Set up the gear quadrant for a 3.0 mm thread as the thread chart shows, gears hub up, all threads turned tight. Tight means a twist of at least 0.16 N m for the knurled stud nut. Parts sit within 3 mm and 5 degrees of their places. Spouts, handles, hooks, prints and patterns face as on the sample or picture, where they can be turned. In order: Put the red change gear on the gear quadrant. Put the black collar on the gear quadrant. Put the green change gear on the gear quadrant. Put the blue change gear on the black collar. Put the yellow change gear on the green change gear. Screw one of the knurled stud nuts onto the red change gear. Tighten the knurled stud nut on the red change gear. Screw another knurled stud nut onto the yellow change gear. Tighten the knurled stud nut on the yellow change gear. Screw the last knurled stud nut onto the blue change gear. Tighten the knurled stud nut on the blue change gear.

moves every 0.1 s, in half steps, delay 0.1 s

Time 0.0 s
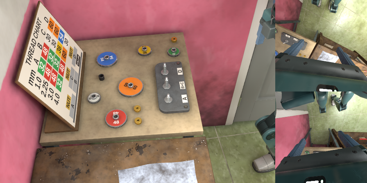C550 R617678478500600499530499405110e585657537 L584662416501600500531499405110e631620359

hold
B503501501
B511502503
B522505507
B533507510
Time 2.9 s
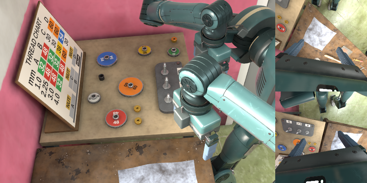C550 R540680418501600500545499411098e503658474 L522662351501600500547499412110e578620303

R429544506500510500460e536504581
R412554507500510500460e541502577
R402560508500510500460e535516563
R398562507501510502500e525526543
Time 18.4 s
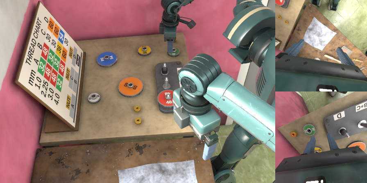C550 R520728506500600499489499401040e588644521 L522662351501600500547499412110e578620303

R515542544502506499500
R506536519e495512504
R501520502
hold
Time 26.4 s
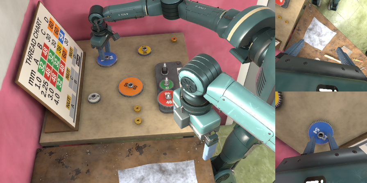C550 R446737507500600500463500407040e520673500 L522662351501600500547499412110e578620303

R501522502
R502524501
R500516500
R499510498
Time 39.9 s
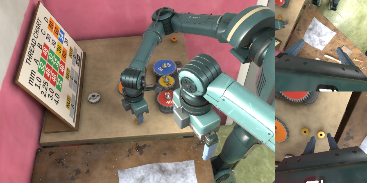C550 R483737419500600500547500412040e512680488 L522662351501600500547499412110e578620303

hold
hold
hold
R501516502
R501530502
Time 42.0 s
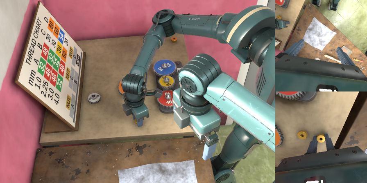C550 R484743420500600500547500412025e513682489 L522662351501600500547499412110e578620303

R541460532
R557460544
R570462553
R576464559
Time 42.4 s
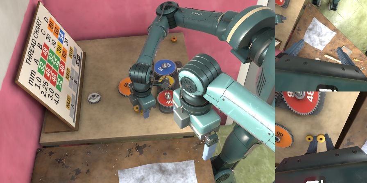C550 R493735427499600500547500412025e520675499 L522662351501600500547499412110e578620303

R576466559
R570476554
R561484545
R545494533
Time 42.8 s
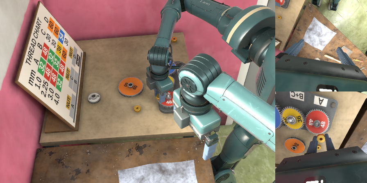C550 R509729439499600500547500412025e532666511 L522662351501600500547499412110e578620303

R527502519
R511506509
hold
hold
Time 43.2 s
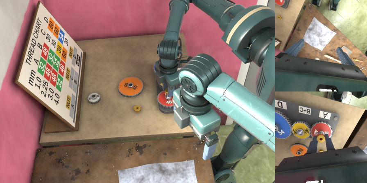C550 R514729442500600500547500412025e535663513 L522662351501600500547499412110e578620303

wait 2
R500502500
R500506500
R500510500
R499510498
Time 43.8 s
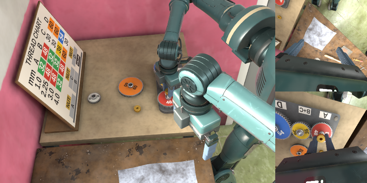C550 R514730442500600500547500412025e535664513 L522662351501600500547499412110e578620303

R499510498
R500510500
R500512500
R500508500
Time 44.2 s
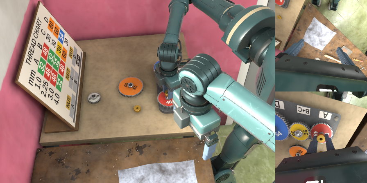C550 R514732442500600500547500412026e534664513 L522662351501600500547499412110e578620303

R500504500
hold
hold
R500500500500546500500
R500500500500590500500
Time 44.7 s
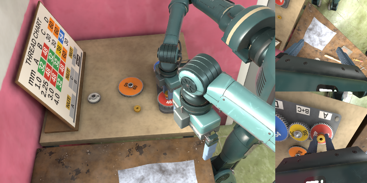C550 R514733442500600500545500411025e534664513 L522662351501600500547499412110e578620303

R500500500500612500500
R500500500501612502500
R500502500501614502500
R500502500500616500500
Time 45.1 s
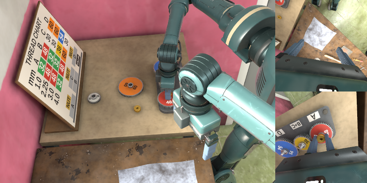C550 R514733442500600500469500405025e534665513 L522662351501600500547499412110e578620303

R500502500498616501500
R500502500499614502500
R499502498500614500500
R499502498500614500500
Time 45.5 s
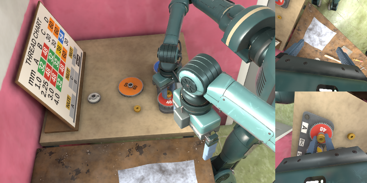C550 R514733442500600500409500458025e534665513 L522662351501600500547499412110e578620303

R499502498501614502500
R499502498501614502500
R499502498499614502500
R498502499499616502500
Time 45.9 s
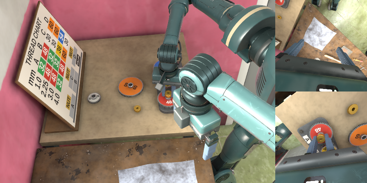C550 R514733442501600501407500537025e534665513 L522662351501600500547499412110e578620303

R498502499499614502500
R498502499501614502500
R498502499501614502500
R498502499501614502500
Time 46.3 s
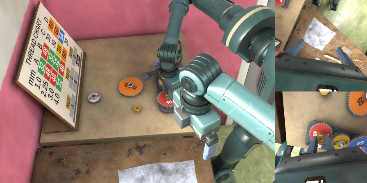C550 R514733442500600500464500593025e534665513 L522662351501600500547499412110e578620303

R498502499501616502500
R498502501501616502500
R498502501501614502500
R498502501501614502500
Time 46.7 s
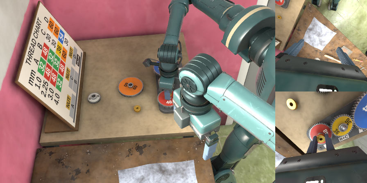C550 R514733442500600500544500590025e534665513 L522662351501600500547499412110e578620303

R498502501500614500500
R498502501500614500500
R498502501501604502500
R498502501501582502510
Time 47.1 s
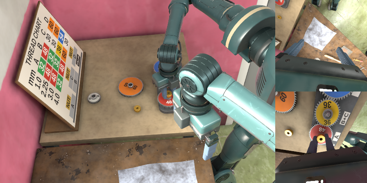C550 R514733442500600500595500530025e534665513 L522662351501600500547499412110e578620303

R498502501500528500507
R498500501500474500500
R500500500500428500500
R502500499500402500500
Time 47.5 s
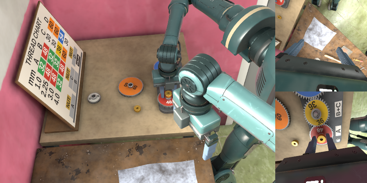C550 R513733442500600500598500522032e534665513 L522662351501600500547499412110e578620303

R500500500500390500500
R500500500500388500500
R500500500500388500500
R500500500500388500500
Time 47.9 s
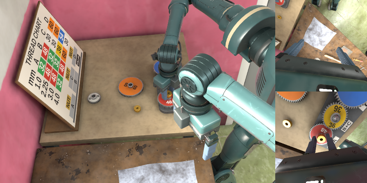C550 R514733442500600500554500584032e534665513 L522662351501600500547499412110e578620303

R500500500500388500500
R500500500500390500500
R500500500500390500500
R500500500500390500500
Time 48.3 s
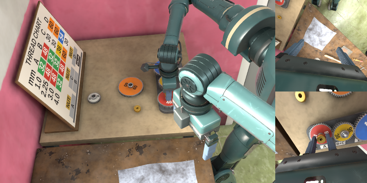C550 R514733442500600500478500598032e534665513 L522662351501600500547499412110e578620303

R500500500502388499500
R500500500502388499500
R500500500499388498500
R500500500499390498500
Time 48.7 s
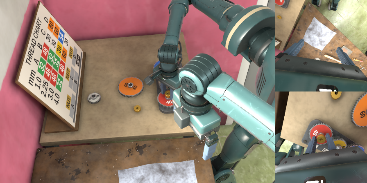C550 R513733442500600500414499551032e534665513 L522662351501600500547499412110e578620303

R501500502500390500500
R500500500500388500500
R500500500500386500500
R500500500502388499500
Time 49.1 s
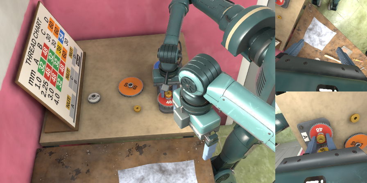C550 R514733442500600500403500475032e534665513 L522662351501600500547499412110e578620303

R500500500502388499500
R500500500499388498500
R500500500499390498500
R500500500500392500500
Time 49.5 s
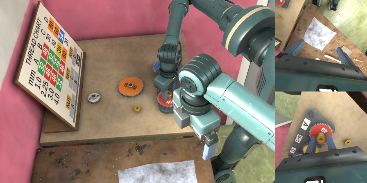C550 R514733442500600500451500413032e534665513 L522662351501600500547499412110e578620303

R500500500500398500500
R500500500500418500485
R500500500500472500500
R500500500500526500500
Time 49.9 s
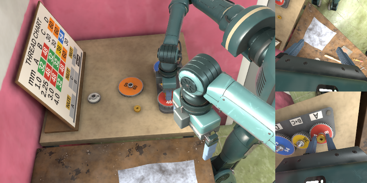C550 R514733442500600500513500401026e534665513 L522662351501600500547499412110e578620303

R500500500500572500500
R500500500500598500500
R500500500500608500500
R500500500500608500500
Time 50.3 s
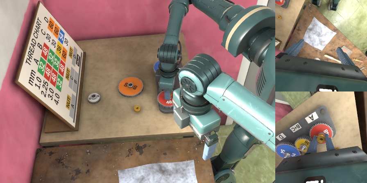C550 R514733442500600500460500408026e534665513 L522662351501600500547499412110e578620303

R500500500501608502500
R500500500501610502500
R500500500500610500500
R500500500498608501500
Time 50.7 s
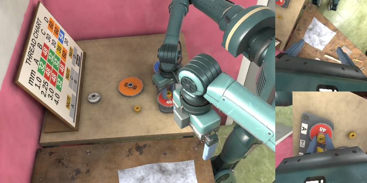C550 R514733442500600501407500462026e534665513 L522662351501600500547499412110e578620303

R499500498501610502500
R499500498500610500500
R498500499500610500500
R498500499499608502500
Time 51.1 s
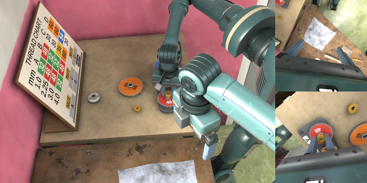C550 R514733442501600500408500539026e534665513 L522662351501600500547499412110e578620303

R498500501501610502500
R498500501501610502500
R498500501501610502500
R498500501501610502500
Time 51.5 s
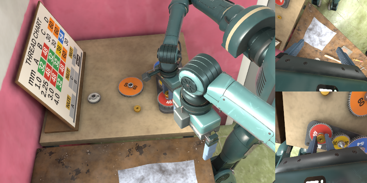C550 R514733442501600500453500588026e534665513 L522662351501600500547499412110e578620303

R498500501501608502500
R498500501501610502500
R498500501501610502500
R498500501501610502500
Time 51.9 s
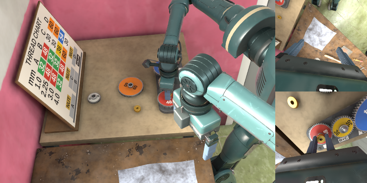C550 R514733442500600500529500596026e534665513 L522662351501600500547499412110e578620303

R498500501500610500500
R498500501500608500500
R498500501500608500500
R498500501501602502500
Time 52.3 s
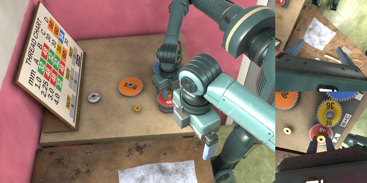C550 R514733442500600500592500538026e534665513 L522662351501600500547499412110e578620303

R498500501501566502500
R498500501500526500500
hold
hold
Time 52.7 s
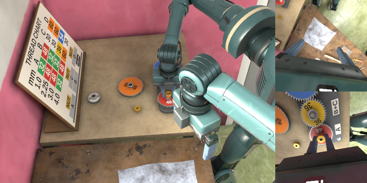C550 R514734442500600500600500500026e534665513 L522662351501600500547499412110e578620303

R498500501500476500510
R498500501500450500506
R500500500500422500500
R502500499500404500500
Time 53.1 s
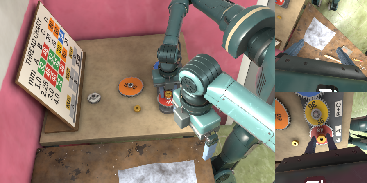C550 R513734442500600500597500522032e534665513 L522662351501600500547499412110e578620303

R502500499500392500500
R500500500500390500500
R500500500500390500500
R500500500500390500500
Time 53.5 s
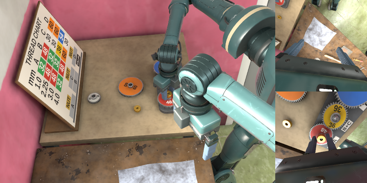C550 R513733442500600500554500584032e534665513 L522662351501600500547499412110e578620303

R500500500500392500500
R500500500500390500500
R500500500500388500500
R500500500500388500500
